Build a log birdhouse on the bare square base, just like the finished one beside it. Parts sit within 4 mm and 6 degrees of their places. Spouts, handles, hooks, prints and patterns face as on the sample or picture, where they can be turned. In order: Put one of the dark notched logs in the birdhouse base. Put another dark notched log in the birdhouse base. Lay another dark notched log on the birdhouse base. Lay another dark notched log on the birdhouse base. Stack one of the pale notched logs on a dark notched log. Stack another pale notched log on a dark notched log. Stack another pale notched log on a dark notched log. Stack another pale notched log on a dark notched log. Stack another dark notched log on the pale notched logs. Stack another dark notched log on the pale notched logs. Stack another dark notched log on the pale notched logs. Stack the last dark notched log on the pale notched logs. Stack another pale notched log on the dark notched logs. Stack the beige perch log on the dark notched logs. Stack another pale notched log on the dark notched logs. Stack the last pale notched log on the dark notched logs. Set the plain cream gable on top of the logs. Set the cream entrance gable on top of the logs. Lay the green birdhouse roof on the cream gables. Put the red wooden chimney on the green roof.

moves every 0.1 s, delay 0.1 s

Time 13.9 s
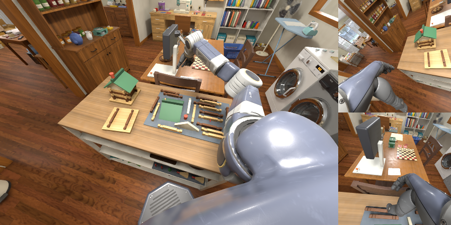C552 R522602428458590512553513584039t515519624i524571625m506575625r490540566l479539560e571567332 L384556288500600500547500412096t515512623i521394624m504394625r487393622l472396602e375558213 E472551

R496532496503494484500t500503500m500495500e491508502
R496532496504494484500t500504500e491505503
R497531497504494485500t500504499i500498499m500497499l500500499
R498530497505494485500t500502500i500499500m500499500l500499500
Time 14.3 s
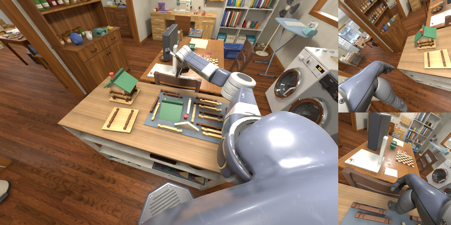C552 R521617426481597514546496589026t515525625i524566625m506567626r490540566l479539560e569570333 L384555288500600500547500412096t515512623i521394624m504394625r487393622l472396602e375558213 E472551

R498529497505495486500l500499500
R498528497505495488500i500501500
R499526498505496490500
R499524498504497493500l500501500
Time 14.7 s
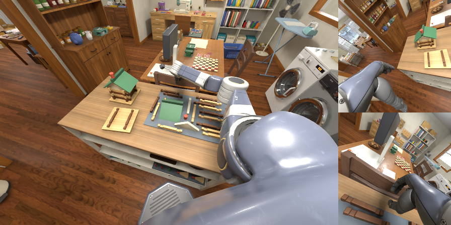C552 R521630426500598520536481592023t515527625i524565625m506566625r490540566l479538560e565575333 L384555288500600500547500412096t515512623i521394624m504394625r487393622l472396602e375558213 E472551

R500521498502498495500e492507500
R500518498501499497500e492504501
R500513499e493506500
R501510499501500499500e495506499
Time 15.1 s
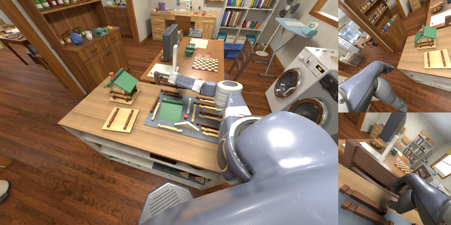C552 R520640426508597524530475592024t515527625i524566625m506566625r490540566l478539560e563579333 L384555288500600500547500412096t515512623i521394624m504394625r487393622l472396602e375558213 E472551

R501507499
R500504499
R501501499
hold
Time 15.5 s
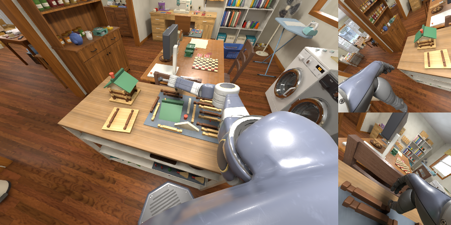C552 R520644426508597525530474592024t515527625i524566625m506566625r490540566l478539560e561581333 L384555288500600500547500412096t515512623i521394624m504394625r487393622l472396602e375558213 E472551

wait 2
R500499499
hold
R500502500
R501506500500500501500
R500510500
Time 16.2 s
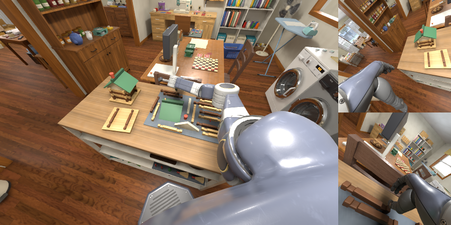C552 R520644426508597525530474592024t515527625i524566625m506566625r490540566l478539560e561581333 L384555288500600500547500412096t515512623i521394624m504394625r487393622l472396602e375558213 E472551

R500511499
R500510499
R501507499
R501505499
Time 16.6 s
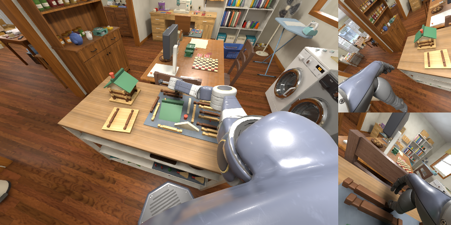C552 R520649426508597524530474592024t515527625i524566625m506566625r490540566l478539560e560584332 L384555288500600500547500412096t515512623i521394624m504394625r487393622l472396602e375558213 E472551

R501503499
R503501498
R506499497
R513499495
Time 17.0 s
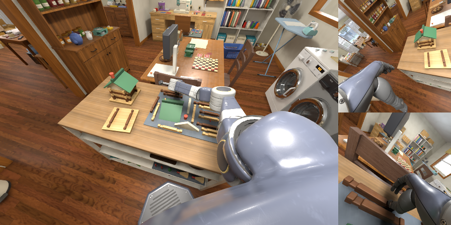C552 R521651426508597525530474592023t515528625i524566625m506566625r490540566l478539560e559585332 L384555288500600500547500412096t515512623i521394624m504394625r487393622l472396602e375558213 E472551

R517500494
R519500493
R521499492e518498495
R522499493e518497495
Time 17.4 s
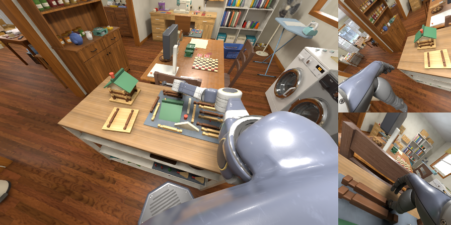C552 R527651424508597525531474592023t516528625i524566625m506566625r490540566l478539560e566585330 L384555288500600500547500412096t515512623i521394624m504394625r487393622l472396602e375558213 E472551

R521500493
R520500493
R520500492
R520500492
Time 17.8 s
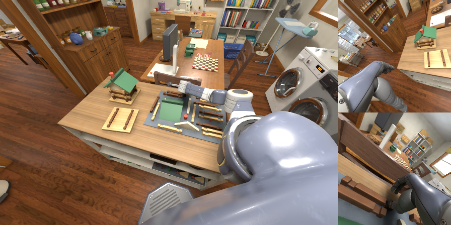C552 R536650421508597525530474592023t516528625i524566625m506566625r490540566l478539560e574584327 L384555288500600500547500412096t515512623i521394624m504394625r487393622l472396602e375558213 E472551

R518500493t499500500
R514499496
R509499497
R504496498
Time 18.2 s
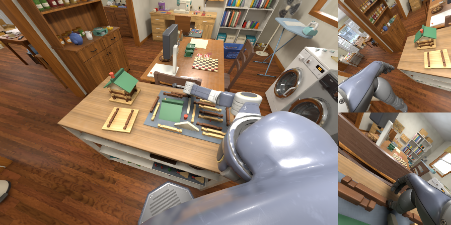C552 R543651419508597525530474592023t515528624i524566625m506566625r490540566l478539560e581585323 L384555288500600500547500412096t515512623i521394624m504394625r487393622l472396602e375558213 E472551

R499493499499500500500e500493502
R493491498495500501500e495489507
R487491496490500503500
R484493495488500504500
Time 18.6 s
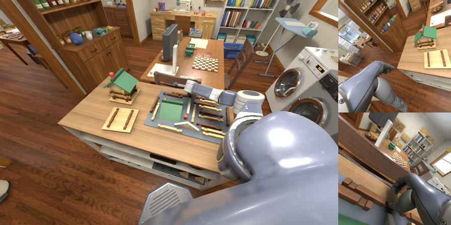C552 R544649418507597523531476592023t515528624i524566625m506566625r490540566l478539560e581582324 L384555288500600500547500412096t515512623i521394624m504394625r487393622l472396602e375558213 E472551

R485495495489500504500
R490497497494500502500
R497499498498500501500
hold
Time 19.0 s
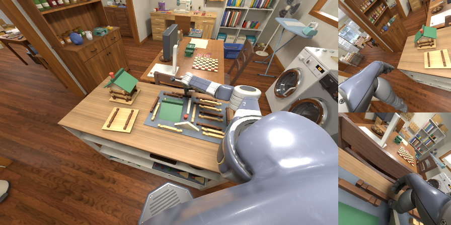C552 R537647416502600507531492595023t515528624i524566625m506566625r490540566l478539560e577580327 L384555288500600500547500412096t515512623i521394624m504394625r487393622l472396602e375558213 E472551

hold
R501499499
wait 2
R501499500
hold
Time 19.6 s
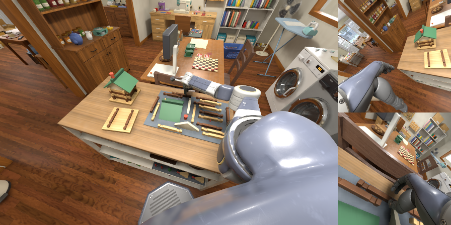C552 R537647416501600507531493595023t515528624i524566625m506566625r490540566l478539560e577580327 L384555288500600500547500412096t515512623i521394624m504394625r487393622l472396602e375558213 E472551

hold
hold
R500503499500499499500
R500506498500497499500
R501509498
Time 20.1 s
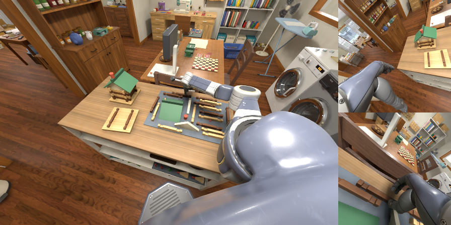C552 R537647416502600507531493595023t515528624i524566625m506566625r490540566l478539560e577580327 L384555288500600500547500412096t515512623i521394624m504394625r487393622l472396602e375558213 E472551

R501510499500499500500
R500510499
R500509499
R501506499
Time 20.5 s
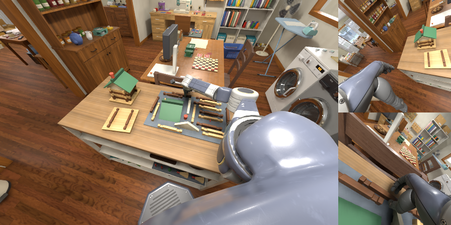C552 R537652416502600506528493596023t515528624i524566625m506566625r490540566l478539560e576582327 L384555288500600500547500412096t515512623i521394624m504394625r487393622l472396602e375558213 E472551

R501503499e497500502
Re498497502
R500499499
hold
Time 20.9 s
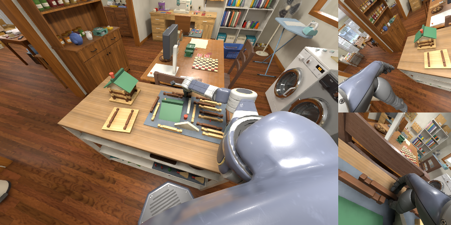C552 R537654416502600506528493596023t515528624i524566625m506566625r490540566l478539560e576583327 L384555288500600500547500412096t515512623i521394624m504394625r487393622l472396602e375558213 E472551

hold
Rt500504500i500497500m500495500
Rt500505500i500496500
Rt500505500m500494500
Rt500505500i500496500m500494500
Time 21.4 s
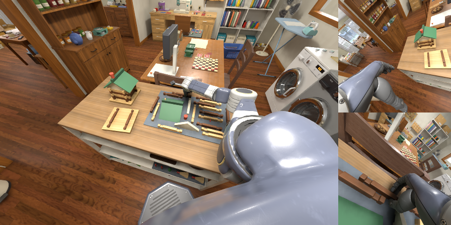C552 R537654416502600506528493596017t515531625i524564625m506562626r490540566l478539560e576583327 L384555288500600500547500412096t515512623i521394624m504394625r487393622l472396602e375558213 E472551

Rt500500499i500496501m500499500
Rt500500499i500496500m500500499
Rt500506498i500499499m500496498
Rt501513497i499498498m500493497r500500498l501500498
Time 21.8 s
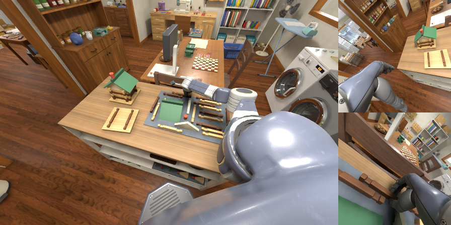C552 R537654416502600506528493596014t515531625i524560626m506560626r490540566l478539560e576583327 L384555288500600500547500412096t515512623i521394624m504394625r487393622l472396602e375558213 E472551

Rt502518495i499495498m500491497r500500497
Rt502518495i499493498r500500497l501500497
R500498499m499490496r500500497
R500493499t501516495r500500497l500500498
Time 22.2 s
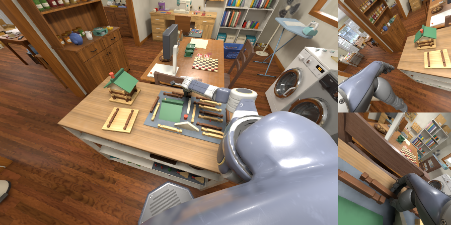C552 R537654416502600506528493596011t515534624i524561625m507560626r490540563l479539557e576583327 L384555288500600500547500412096t515512623i521394624m504394625r487393622l472396602e375558213 E472551

R500485499r500500497l500500498
R499474498
R497466497r500500497l500501498
R490463495500499500500e503481504
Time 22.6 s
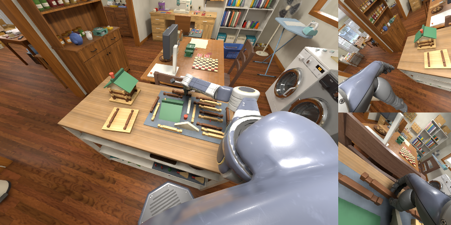C552 R537648416502600506528493596011t515534624i524561625m506559626r490540560l479539555e578580327 L384555288500600500547500412096t515512623i521394624m504394625r487393622l472396602e375558213 E472551

R483465492r500501498l500501498
R475470488500499500500
R468474485500499500500
R461479483500498500500r499501499l500501499e485489509
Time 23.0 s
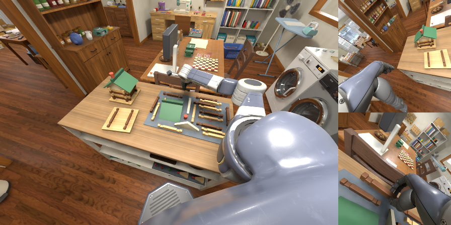C552 R531634414502600507528493596011t515534624i524561625m506559626r491540558l479541553e578573328 L384555288500600500547500412096t515512623i521394624m504394625r487393622l472396602e375558213 E472551

R456482481e479489511
R453487479499498500500e475494511
R452491478499498500500r500501499l500500499e471497511
R452495478500498500500e469498510
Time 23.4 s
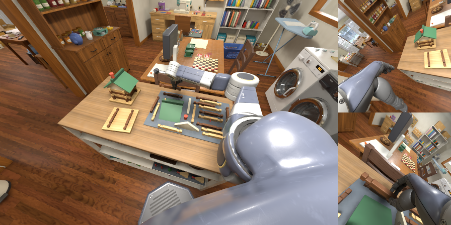C552 R511625405502600507525493597011t515534624i524561625m506559626r490541557l478542552e570569333 L384555288500600500547500412096t515512623i521394624m504394625r487393622l472396602e375558213 E472551

R452497479500498500500e466499509
R452499479499498500500e462500508
R452499478499498501500e461501506
R452499478500498501500e462502503
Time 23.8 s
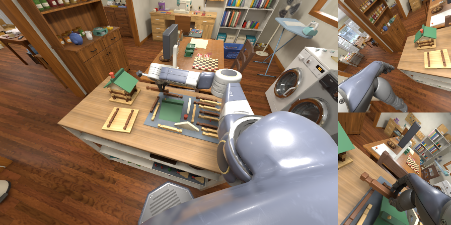C552 R492624397502600506522494597011t515534624i524561625m506559626r490542556l478542551e556568337 L384555288500600500547500412096t515512623i521394624m504394625r487393622l472396602e375558213 E472551

R452500479500498500500e459501501
R452501478500498500500e456501499
R452501478500498500500e455501496
R452503479500498501500e455501493
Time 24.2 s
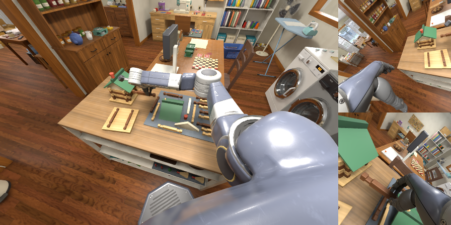C552 R470624388502600506519494598011t515534624i524561625m506559626r490542556l478542551e538569338 L384556288500600500547500412096t515512623i521394624m504394625r487393622l472396602e375558213 E472551

R453506479500498501500
R455510480500498500500
R458514481
R466520484500499501500
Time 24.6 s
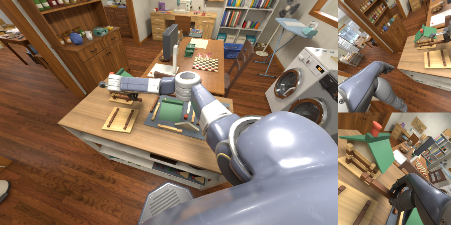C552 R446627378501600505516495599011t515534624i524561625m506559626r490542556l478542551e519570333 L384555288500600500547500412096t515512623i521394624m504394625r487393622l472396602e376558213 E472551

R474525487500499501500
R484527493e478510485
R493527496
R499519499t500515495r500501500
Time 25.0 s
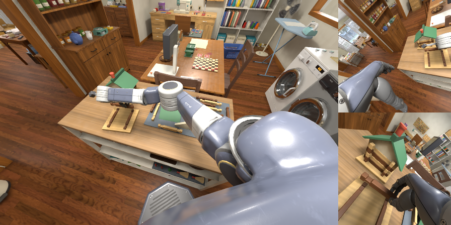C552 R433638373501600505515495599011t515534624i524561625m506559626r490542556l478542551e505575326 L385555288500600500547500412096t515512623i521394624m504394625r487393622l472396602e376558213 E472551

R501512499
R502505499
R502501499
hold
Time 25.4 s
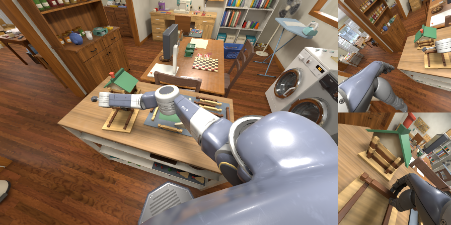C552 R432644372501600505515495599011t515534624i524560625m506559626r490543556l478542551e503578324 L385555288500600500547500412096t515512623i521394624m504394625r487393622l472396602e376558213 E472551

hold
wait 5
R502502500500498500500
R502506500500496500500
R503509500500497500500
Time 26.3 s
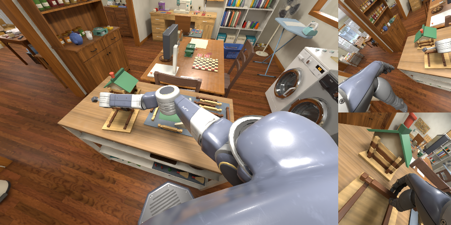C552 R432645373501600505514495599011t515534624i524560625m506559626r490543556l478542551e504578324 L385555288500600500547500412096t515512623i521394624m504394625r487393622l472396602e376558213 E472551

R502510500500498500500
R502509500
R501508499
R501506499
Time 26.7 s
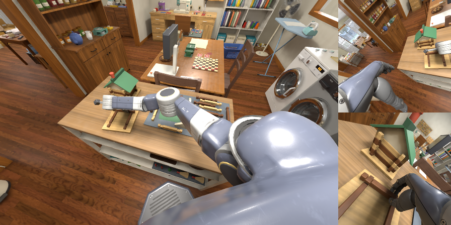C552 R433650373501600505510495599011t515534624i524560625m506559626r490543556l478542551e504580324 L385555288500600500547500412096t515512623i521394624m504394625r487393622l472396602e376558213 E472551

R502504499
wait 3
Rt500508498i499496499m500495498
Rt500501500i500500501m500499500
Rt500499500i500502500m500502500
Rt500498500i500503500m500503500
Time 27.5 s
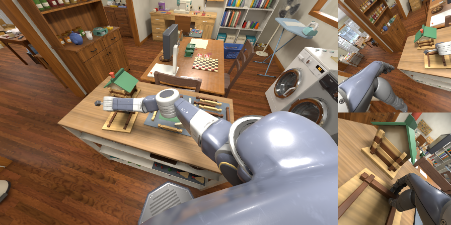C552 R433651373501600505510495599012t515533625i524561626m506560626r490543556l478542551e504581323 L385555288500600500547500412096t515512623i521394624m504394625r487393622l472396602e376558213 E472551

Rt500497499i500504499m500504499
R501500500t500495500i500504500m500505500r500499502l500499501
Rt500497500i500502500r500498504l501497503
Rm500502500r500499503l501498505
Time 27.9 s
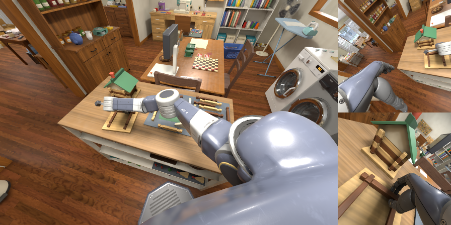C552 R433652373501600505510495599020t515529624i524565625m506564625r490542557l478541551e504581323 L385555288500600500547500412096t515512623i521394624m504394625r487393622l472396602e376558213 E472551

R502495499r500499506
R502490499
R504483501r500499505l500500502
R509475503r500500502e509487510
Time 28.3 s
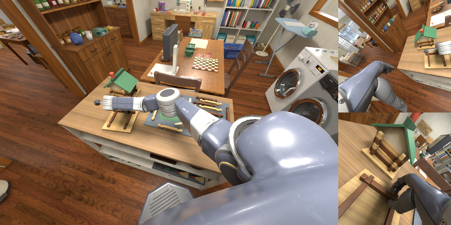C552 R433650373501600505510495599023t515528625i524566625m506566626r490540563l479539556e504581324 L385555288500600500547500412096t515512623i521394624m504394625r487393622l472396602e376558213 E472551

R518473508500501500500r500500502l500500502e518486514
R530477515501502500500e528489517
R540484519500502500500l501500502e535494518
R545490522500503500500e538497515
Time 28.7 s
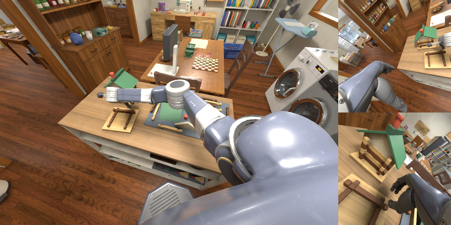C552 R440640377501600506512494599023t515528625i524566625m506566626r490540566l478539558e513576330 L385555288500600500547500412096t515512623i521394624m504394625r487393622l472396602e376558213 E472551

R546495523500503500500e537499512
R546498523500503500500e536500509
R546500524500504500500e535501506
R546500524500504500500e534500504
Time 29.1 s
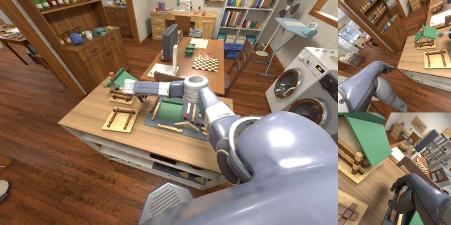C552 R462637388501600506517494598023t515528625i524566625m506566626r490540566l479539559e530575336 L384555288500600500547500412096t515512623i521394624m504394625r487393622l472396602e375558213 E472551

R547500523500503500500e533499503
R547499523500503500500e532499501
R546499523501503500500e530500499
R546499523501504500500e527500498
